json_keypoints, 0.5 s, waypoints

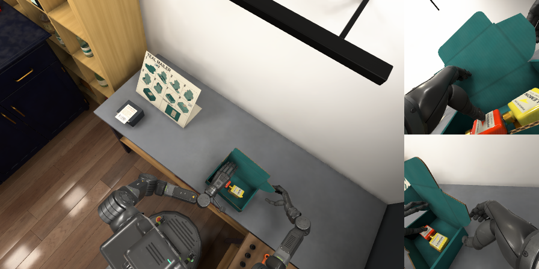R 606 -178 130, -28 71 -64, 93 36 0, 52, tips 15 13 124, 21 80 125, 4 81 125, -12 81 122, -27 83 109. L 535 43 101, 78 9 -62, -61 -7 -79, 96, tips 15 11 123, 21 -105 124, 4 -106 126, -13 -107 122, -28 -104 102. Base. Camera 125 -14 1374, 33 24 -91, 73 -68 8
{"right": {"points": [638.8, -263.4, 207.6, 572.1, -190.8, 130.2, 639.4, -164.6, 130.6], "thumb": [14.7, 13.1, 124.0], "index": [21.0, 80.0, 125.2], "middle": [4.2, 80.5, 125.2], "ring": [-12.1, 81.4, 121.6], "little": [-27.4, 83.1, 109.2]}, "left": {"points": [440.8, 32.8, 175.0, 499.2, 39.0, 55.4, 570.2, 47.3, 146.7], "thumb": [14.9, 10.8, 123.4], "index": [21.4, -105.4, 124.3], "middle": [3.8, -106.2, 125.6], "ring": [-12.5, -107.1, 121.7], "little": [-28.3, -104.3, 102.3]}, "base": [0.0, 0.0, 0.000]}

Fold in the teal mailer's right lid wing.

{"right": {"points": [637.5, -262.8, 207.0, 570.6, -190.5, 129.3, 639.1, -164.2, 129.5], "thumb": [14.7, 13.0, 124.0], "index": [20.9, 80.2, 125.2], "middle": [4.2, 80.6, 125.2], "ring": [-12.2, 81.9, 121.6], "little": [-27.7, 83.4, 109.2]}, "left": {"points": [451.0, 33.1, 168.0, 500.8, 38.3, 44.4, 578.1, 47.2, 130.4], "thumb": [15.3, 15.8, 121.6], "index": [21.3, -105.1, 124.3], "middle": [3.8, -106.2, 125.5], "ring": [-12.5, -107.2, 121.7], "little": [-28.3, -103.8, 102.3]}, "base": [0.1, -0.1, 0.000]}
